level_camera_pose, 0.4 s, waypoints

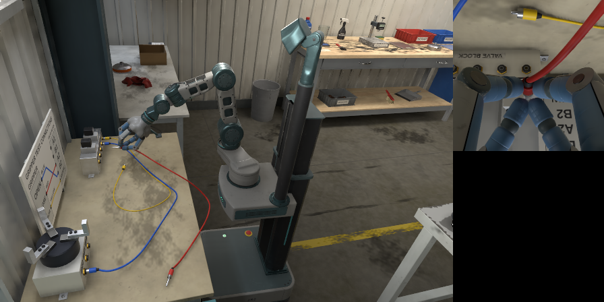R -409 789 1169, -67 72 -17, -32 -49 -81, 12, tips 0 -20 156, 19 0 156, 0 11 153, -11 0 153. Base. Camera 928, 4 56 83, 100 -7 0
R398697542433572483468451419012t500500500i500500500m500500500r500500500 B500500500

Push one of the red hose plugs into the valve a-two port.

R391708565433572483468451419000t500505498i490499496m500497499r503500499
